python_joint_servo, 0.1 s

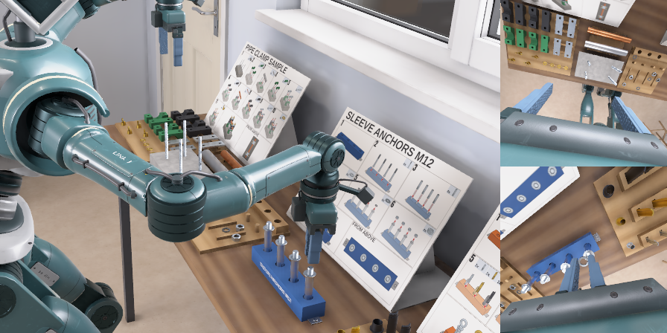R joints 72 69 -70 90 -96 94 -144, 460 -432 887, -1 1 -100, -29 -96 -1, 18. L joints 115 55 -87 106 -69 108 -125, 401 253 1089, 0 0 -100, 0 -100 0, 110. Torso joints 337. Base. Camera -84 -1330 1547, 38 82 -42, 92 -40 4
right.servo_j([1.260, 1.210, -1.220, 1.562, -1.668, 1.637, -2.518])
right.gripper.move(0.018)
left.servo_j([2.015, 0.968, -1.520, 1.856, -1.198, 1.890, -2.185])
left.gripper.move(0.110)
torso.move(0.337)
base.move(0.000, 0.000, 0.000)

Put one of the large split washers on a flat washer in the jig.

right.servo_j([1.259, 1.219, -1.219, 1.544, -1.675, 1.630, -2.565])
right.gripper.move(0.000)
